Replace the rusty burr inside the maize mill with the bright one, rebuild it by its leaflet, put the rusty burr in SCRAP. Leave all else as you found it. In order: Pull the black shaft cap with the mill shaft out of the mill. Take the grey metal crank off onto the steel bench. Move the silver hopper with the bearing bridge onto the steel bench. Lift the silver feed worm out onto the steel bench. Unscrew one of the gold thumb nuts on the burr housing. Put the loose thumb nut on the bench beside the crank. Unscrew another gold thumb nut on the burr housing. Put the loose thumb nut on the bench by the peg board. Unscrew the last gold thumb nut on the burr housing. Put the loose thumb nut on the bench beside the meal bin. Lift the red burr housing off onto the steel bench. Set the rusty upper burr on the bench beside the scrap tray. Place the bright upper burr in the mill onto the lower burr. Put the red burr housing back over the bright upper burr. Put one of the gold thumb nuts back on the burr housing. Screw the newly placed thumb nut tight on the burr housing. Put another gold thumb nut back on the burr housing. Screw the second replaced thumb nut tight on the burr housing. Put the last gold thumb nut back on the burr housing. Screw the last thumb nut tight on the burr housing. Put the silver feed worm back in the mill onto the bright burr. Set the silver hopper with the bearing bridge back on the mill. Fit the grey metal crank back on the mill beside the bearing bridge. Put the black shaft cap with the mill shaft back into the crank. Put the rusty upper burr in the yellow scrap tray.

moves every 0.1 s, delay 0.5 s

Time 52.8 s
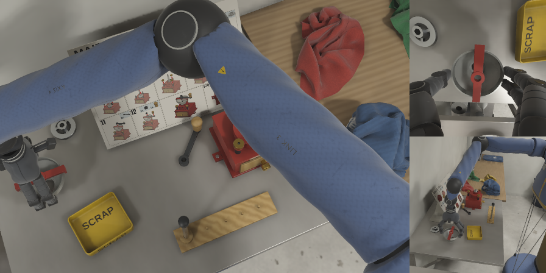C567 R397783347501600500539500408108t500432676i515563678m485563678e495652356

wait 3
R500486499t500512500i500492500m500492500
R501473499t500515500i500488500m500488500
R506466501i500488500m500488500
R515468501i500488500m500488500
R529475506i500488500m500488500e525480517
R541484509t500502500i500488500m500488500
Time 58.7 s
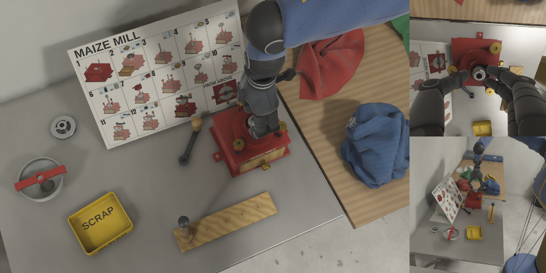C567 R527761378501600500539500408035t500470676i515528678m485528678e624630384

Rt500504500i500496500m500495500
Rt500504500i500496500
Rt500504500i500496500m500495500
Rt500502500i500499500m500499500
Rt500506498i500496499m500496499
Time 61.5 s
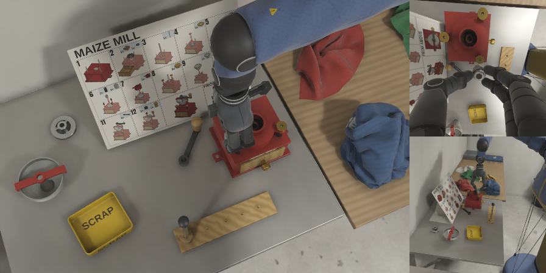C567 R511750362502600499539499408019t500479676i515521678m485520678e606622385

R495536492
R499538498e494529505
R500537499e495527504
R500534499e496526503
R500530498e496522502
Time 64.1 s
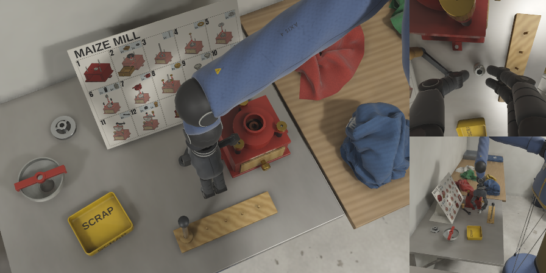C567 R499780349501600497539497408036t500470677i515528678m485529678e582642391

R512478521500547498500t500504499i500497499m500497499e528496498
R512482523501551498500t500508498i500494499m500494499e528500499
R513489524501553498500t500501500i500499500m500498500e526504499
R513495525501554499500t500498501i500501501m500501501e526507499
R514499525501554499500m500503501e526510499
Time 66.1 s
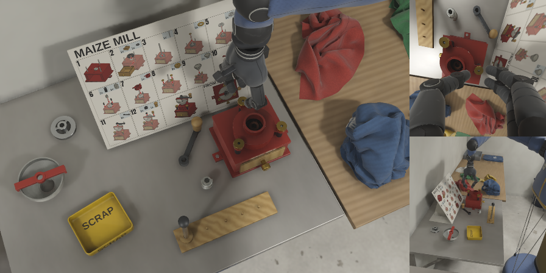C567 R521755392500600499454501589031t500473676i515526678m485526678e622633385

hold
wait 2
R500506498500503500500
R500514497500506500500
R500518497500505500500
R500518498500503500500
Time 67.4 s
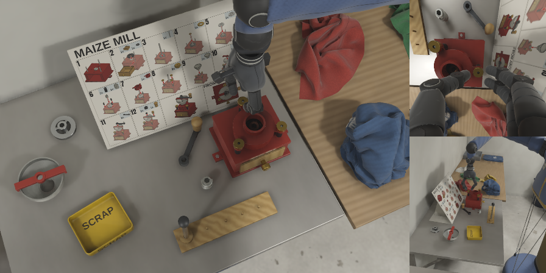C567 R522762392500600499462501593031t500473676i515526678m485526678e622638386

Rt500503501i500495500
Ri500495500m500495500
Rt500504501i500495500m500494500
Rt500501500i500499500m500499500
Rt500503499i500498499m500497499
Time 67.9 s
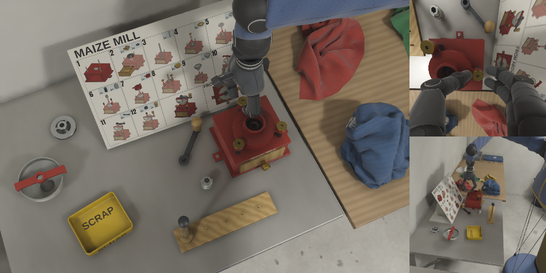C567 R522766392500600500463500593028t500475676i515526678m485526678e621639386

Rt500508497i500495498m500495498
Rt500513494i500491496m500491496
Rt500512495i500492497
Rt500513495i500492498m500491497
Rm500492498
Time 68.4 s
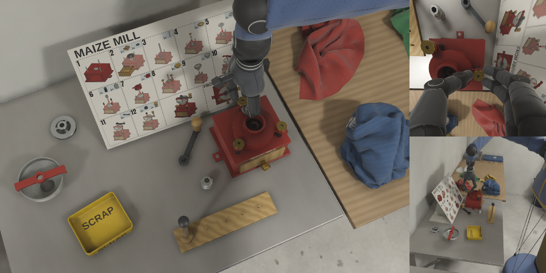C567 R522766392500600500463500593018t500479677i515520678m485519678e621640386

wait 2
R500498499500480500500
R500498500500461500500
R500498500500452500500e498493500
R500498500500450500500
R500498501501450500500e497492500
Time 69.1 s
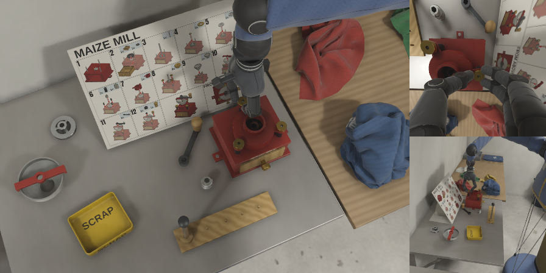C567 R522766392500600500463500593014t500480676i515516677m485517677e621640386

R500498501501450500500
R500498501501450500500e496491499
R499498501500450500500
R499498501500449500500e495491499
R499498501500449500500
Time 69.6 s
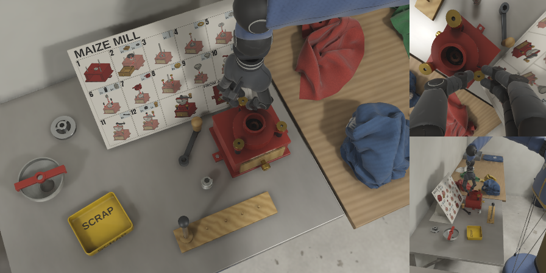C567 R522766392500600499407500537014t500480676i515517677m485516677e620636386

R499498501501450500500e495489499
R498498501501450500500
R498498501501450500500
R498498500500450500500t500511496i500491497e494490499
R498498500500449500500
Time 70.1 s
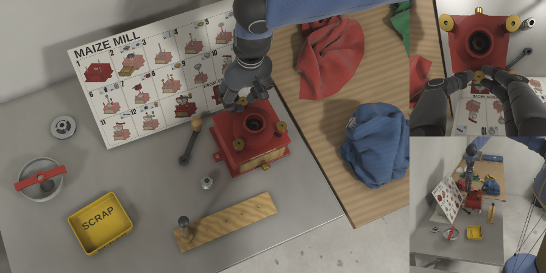C567 R522766392500600499410500456013t500481676i515517678m485517677e618632386

R498498500501450500500
R498498499501450501500e494491499
R498498499501449501500
R498498499500449500500e492490499
R498498499500450500500
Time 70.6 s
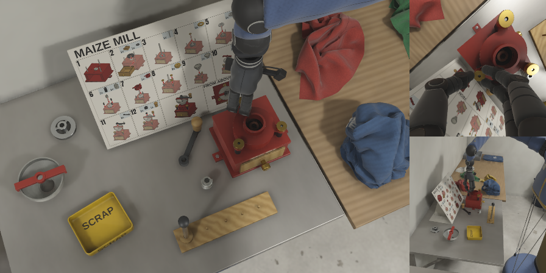C567 R522766393500600499480499402013t500482676i515518678m485517678e615627385

R498498499501450500500e493489498
R499498498501449501500i500490496m500490496
R500498498501449501500e493488497
R500498498500450500500
R500497498500450500500
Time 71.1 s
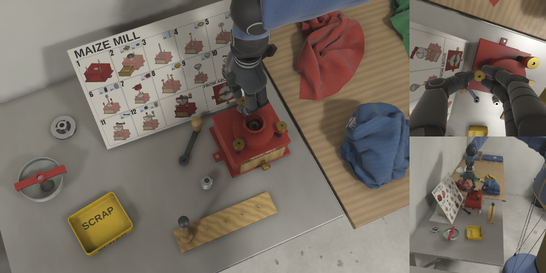C567 R521766393501600499565499424013t500482676i515518678m485518678e611621385

R500498499500449500500e493489497
R500498499501449501500
R500497498501449501500i500493497e492488496
R501498499500450500500
R501498499500451500500
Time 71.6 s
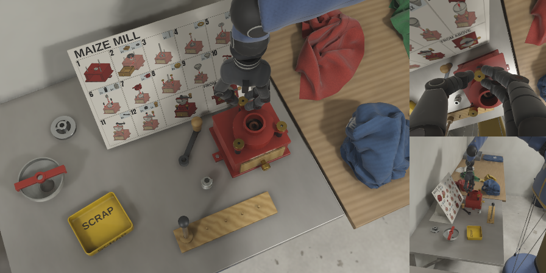C567 R521766392500600500600500506013t500481676i515517677m485517678e607614383

R501497499500455500500t500509497i500494498m500494498
R501498499501469500500t500503499i500498500m500498500e501501501
R500498500501489500500t500499500i500501500m500501500e510512504
R499498500500516500500t500498500i500502500m500503500e527536510
R498498499500538500500t500498500i500504500m500504500e539558514
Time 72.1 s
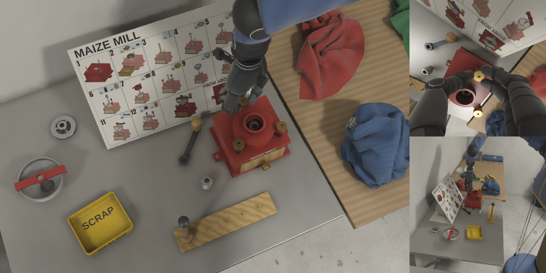C567 R521766391500600500556500583013t500481676i515516677m485517677e602608381

R499498499500548500500t500498500e535558512
R499498499500549500500m500502500
R498497499500549500500
R498497499500550499500
R499498499500551499500t500499500i500501500m500501500e504512502
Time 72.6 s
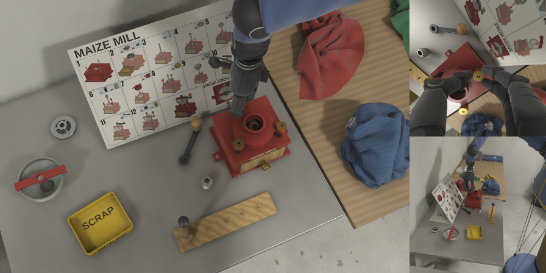C567 R521766392500600500539500592018t500478677i515518677m485519678e606612382

R500500500500550500500i500502500m500501500
R500499500500550500500e505510501
R500499499500550500500i500502501
R500498499500550500500
R500499499500550500500e504510501
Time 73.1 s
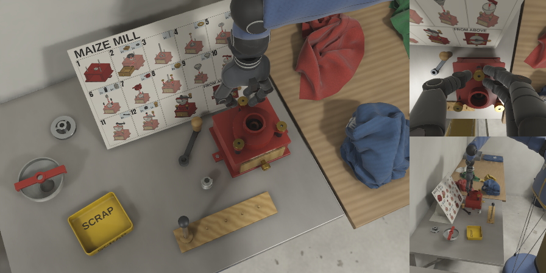C567 R521765392500600500599500517023t500476677i515521677m485522678e616630386

R500499499500550499500m500501500
R500499499500548499500
R501499499500547500500e503506500
R501498499500547500500e502501500
R501498499500548500500
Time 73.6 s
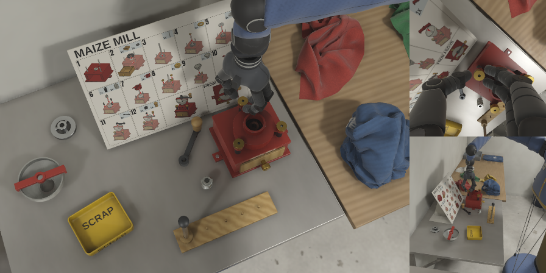C567 R521765393500600500579500439025t500476677i515523678m485523678e619635386

R500498499500549500500e504507500
R501500498500550500500
R500498498500550500500
R500498497499551500500e503508500
R500498498499550499500
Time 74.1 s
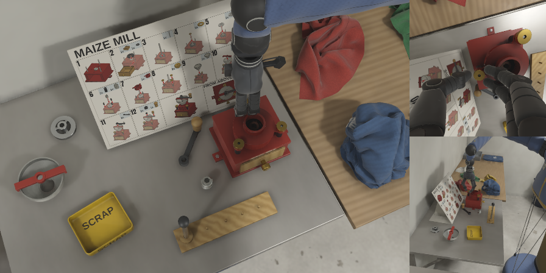C567 R521765393500600500503500400025t500475677i515523678m485523678e620637386

R500498498500550499500
R500499498500550500500e505509500
R500499497500550500500
R500498497500550500500
R499499497500550500500e504509500
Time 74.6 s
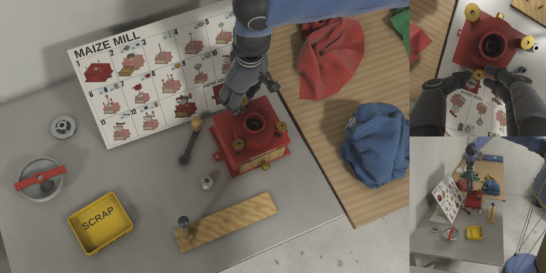C567 R522765393500600500423500437025t500475677i515523678m485524678e622641386

R499499498500550500500
R498498498500549500500
R499499498500550500500e503509500
R499500498500548500500t500504500i500496500m500497500
R499500498500533500500t500506500i500495500m500496500e500501500
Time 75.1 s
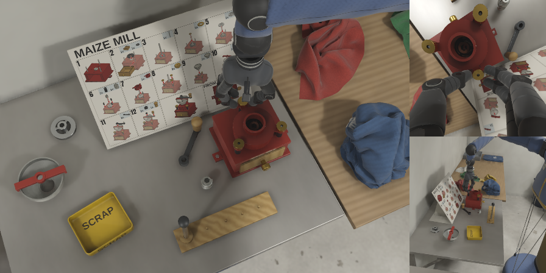C567 R522765392500600500403500523025t500475677i515523678m485524678e623645386

R500500498500516500500i500494500m500496500
R500499499500505500500t500500499m500496501e499496500
R499499499t500503499i500499500m500499500
Rt500507497i500497498m500497498
Rt500513496i500493497m500494497
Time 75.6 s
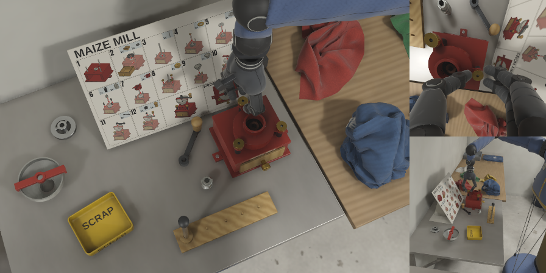C567 R522766392499600500456500590023t500477677i515522678m485522678e624649387

R500498499500497500500t500514495i500492497m500493497
R500498500500481500500t500514495i500492497m500493498
R499498500500463500500t500514495i500491497m500493498
R499498500501452500500e498494500
R500498500501449500500
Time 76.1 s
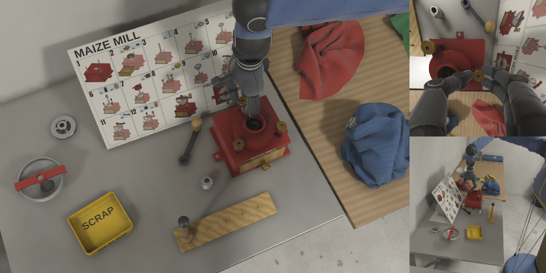C567 R522766392500600500463500593016t500479677i515517678m485518677e623647387

R500498500500449500500e500491499
R499498501500449500500
R499498501500449501500
R499498501500449501500e498494500
R499498500501449500500
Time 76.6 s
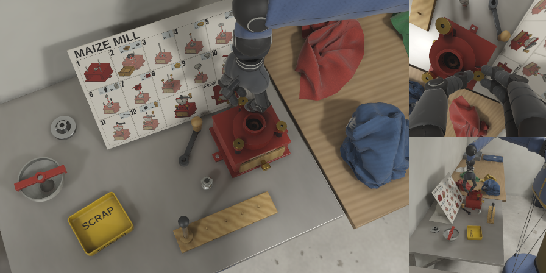C567 R522766392500600500421500561014t500480676i515516677m485517677e623646387

R498498500501449500500e496491500
R498498500501449500500
R498498500500449501500e498491499
R498498500500448501500
R498498500501449500500
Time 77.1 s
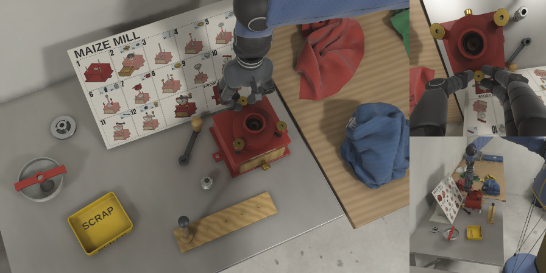C567 R522766392500600499403500474013t500481676i515517678m485517677e622642386

R498498499501449500500e495493500
R498498499501449500500
R498498499500449500500i500489496e496493500
R498498498500449500500
R499498498500450501500e497492499
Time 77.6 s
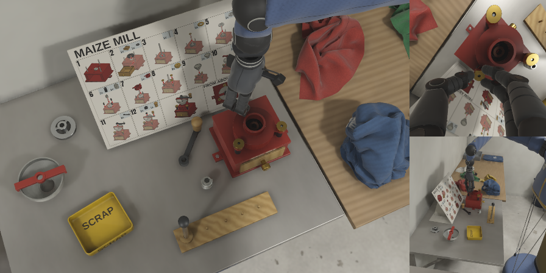C567 R522766393500600499461499408013t500481676i515517678m485517677e620637386

R499498498501450501500
R499498498501450500500e496491499
R500498498501450500500
R500498498500450500500e496489498
R500498499500450500500
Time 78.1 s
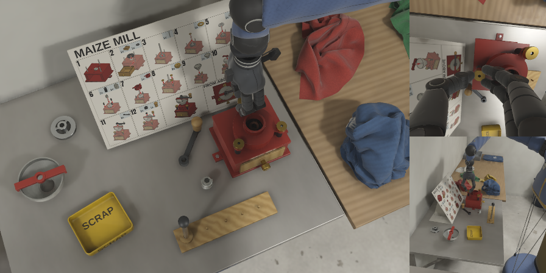C567 R521766393501600500551499414013t500482676i515518678m485518677e617632386

R500498499500450500500
R500498499500450501500e497491498
R501498499500450501500
R501498499501450500500
R501498500501449500500
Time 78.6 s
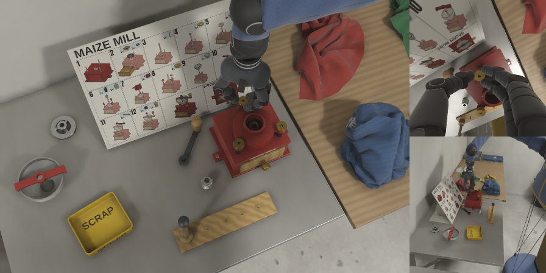C567 R521766392500600500599500488013t500482676i515517678m485518677e614627385

R501498500500449500500e495489498
R501498500500454500500t500510496i500493497m500496498
R500498500501471500500t500503499i500498500m500499500
R500498500500492500500t500499500i500501500m500502500e508511502
R499498500500519500500t500498500i500503500m500503500e514521504
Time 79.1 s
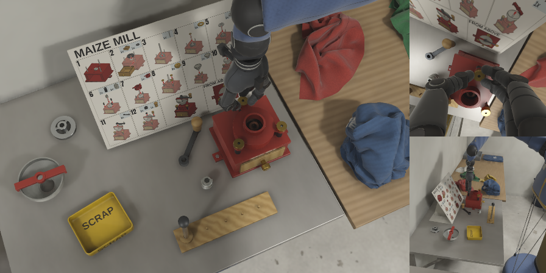C567 R521766392500600500570500572013t500481677i515517678m485517677e612621384

R499498500500539500500t500498500i500504500m500504500
R498497500500549500500t500498499i500505500m500505500
R499497499500551500500t500498499m500502500
R499498499500551500500m500501500e505512502
R499499498500550500500
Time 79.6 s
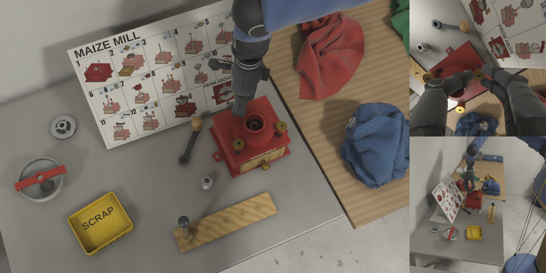C567 R521766392500600500527500596016t500478677i515517678m485518677e611618384

R499498499500550499500i500501500m500501500
R500499500500550499500i500501500m500501501e504511502
R499499500500551500500
R500499499500550500500m500501501
R500498499500549500500e504510501
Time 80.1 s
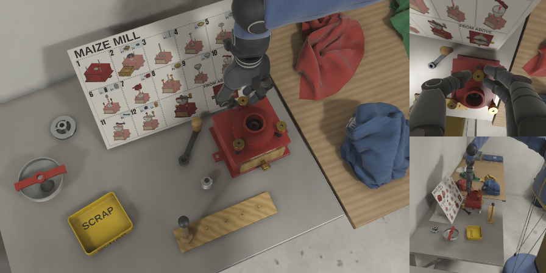C567 R521765392500600500592500540024t500475676i515522678m485522677e615626385

R500499499500550499500
R500498499500551499500
R500499499500550500500e505512501
R501499499500550500500
R501499499500549500500e504508500
